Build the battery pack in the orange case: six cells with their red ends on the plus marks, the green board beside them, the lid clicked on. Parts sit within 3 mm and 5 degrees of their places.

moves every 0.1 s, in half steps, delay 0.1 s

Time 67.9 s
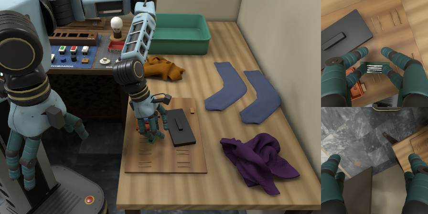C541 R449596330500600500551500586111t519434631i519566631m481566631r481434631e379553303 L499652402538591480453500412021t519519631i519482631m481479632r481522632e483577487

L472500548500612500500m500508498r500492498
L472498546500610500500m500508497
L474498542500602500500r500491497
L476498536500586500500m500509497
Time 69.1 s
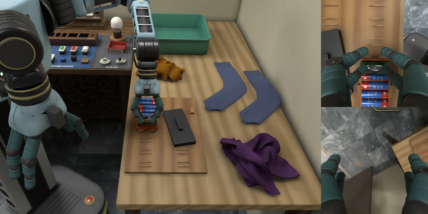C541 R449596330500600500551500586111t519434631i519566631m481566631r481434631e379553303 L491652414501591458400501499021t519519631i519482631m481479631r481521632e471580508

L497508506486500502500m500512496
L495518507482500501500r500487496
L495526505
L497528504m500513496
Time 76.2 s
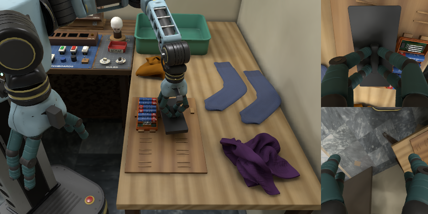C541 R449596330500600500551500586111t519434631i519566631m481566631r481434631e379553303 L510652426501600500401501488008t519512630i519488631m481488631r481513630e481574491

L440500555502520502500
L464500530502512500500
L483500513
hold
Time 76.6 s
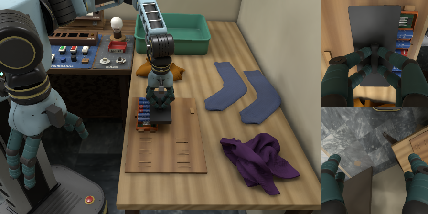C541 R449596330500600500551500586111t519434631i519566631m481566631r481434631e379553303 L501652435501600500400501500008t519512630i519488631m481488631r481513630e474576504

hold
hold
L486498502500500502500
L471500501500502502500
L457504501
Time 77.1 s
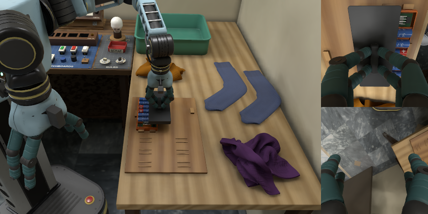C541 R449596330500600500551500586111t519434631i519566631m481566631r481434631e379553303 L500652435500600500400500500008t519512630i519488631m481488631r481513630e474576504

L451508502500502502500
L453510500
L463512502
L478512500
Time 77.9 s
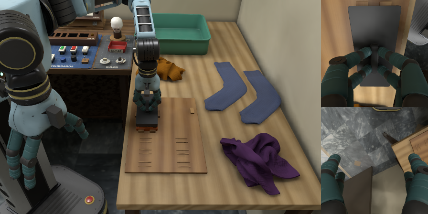C541 R449596330500600500551500586111t519434631i519566631m481566631r481434631e379553303 L490656435499600500400499501008t519512630i519488631m481488631r481513630e473578506

L498508502
L498508500
L498510500
L498510502
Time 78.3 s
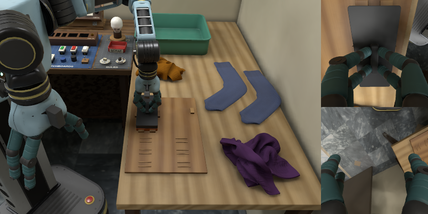C541 R449596330500600500551500586111t519434631i519566631m481566631r481434631e379553303 L490657435499600500400499501008t519512630i519488630m481488631r481513630e473578506

L498514502500502500500
L498518502
L498522502
hold
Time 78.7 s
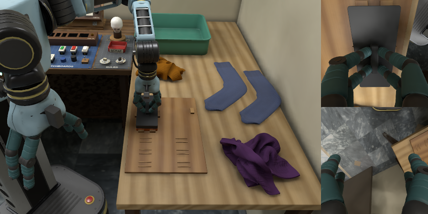C541 R449596330500600500551500586111t519434631i519566631m481566631r481434631e379553303 L490658435500600500400500501008t519512630i519488630m481489630r481513630e473578505

hold
hold
L498508502
L498498502t500489495i500518492m500518492r500483492
L498496502t500496499i500506498m500506498r500494498
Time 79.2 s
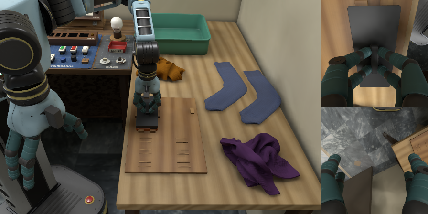C541 R449596330500600500551500586111t519434631i519566631m481566631r481434631e379553303 L490658435500600500400500501008t519512630i519488630m481489630r481513630e473579505

Lt500501500i500499500m500499500r500501500
Lt500503500i500497500m500497500r500503500
L498498500t500505500i500495500m500495500r500504500
Lt500507500i500493500m500492500r500506500
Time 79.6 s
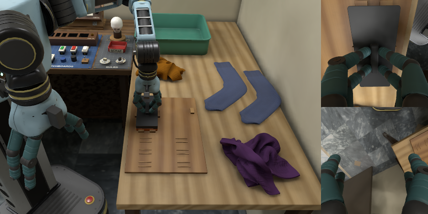C541 R449596330500600500551500586111t519434631i519566631m481566631r481434631e379553303 L490658435499600500400499502013t519515630i519485631m481486631r481515631e473579506

hold
Lm500496500
L498496502
L498478502
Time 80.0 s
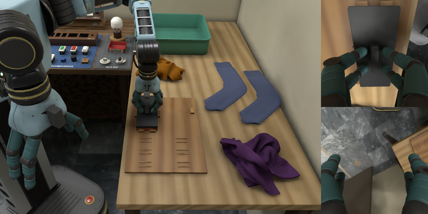C541 R449596330500600500551500586111t519434631i519566631m481566631r481434631e379553303 L490658435499600500400499502026t519521630i519479631m481479631r481520631e473579506

L498456500t500507500i500493500m500493500r500507500
L492430499e490480510
L486410498r500506500
L476398498t500512500i500487500m500487500r500513500
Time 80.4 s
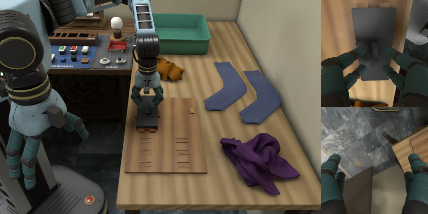C541 R449596330500600500551500586111t519434631i519566631m481566631r481434631e379553303 L490649435499600500400499502037t519527631i519474631m481474631r481526631e471576508

L468396497
L460404495
L458418495
L464438496
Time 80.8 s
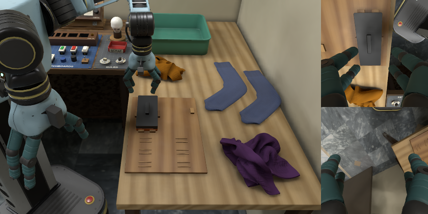C541 R449596330500600500551500586111t519434631i519566631m481566631r481434631e379553303 L484631434500600500400500502058t519537631i519463631m481463631r481537631e469573510

L472458497
L482478499
hold
hold
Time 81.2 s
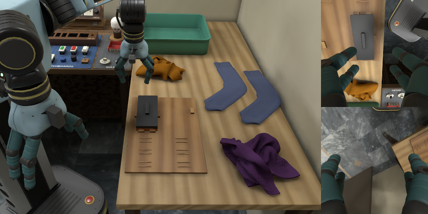C541 R449596330500600500551500586111t519434631i519566631m481566631r481434631e379553303 L480624434500600500400500502059t519538631i519462631m481463631r481537631e469572509

hold
hold
hold
hold
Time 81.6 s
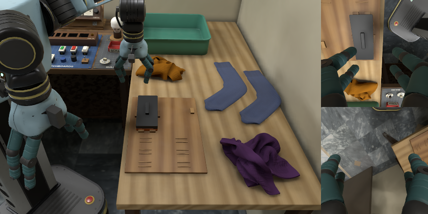C541 R449596330500600500551500586111t519434631i519566631m481566631r481434631e379553303 L480624434499600500400499502059t519538631i519462631m481463631r481537631e469572509

hold
hold
hold
hold
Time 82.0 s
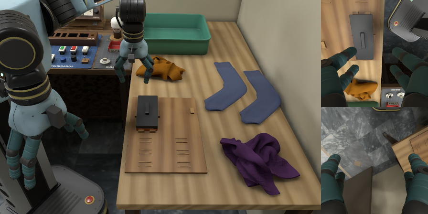C541 R449596330500600500551500586111t519434631i519566631m481566631r481434631e379553303 L480624434499600500400499502059t519538631i519462631m481463631r481537631e469572509

done
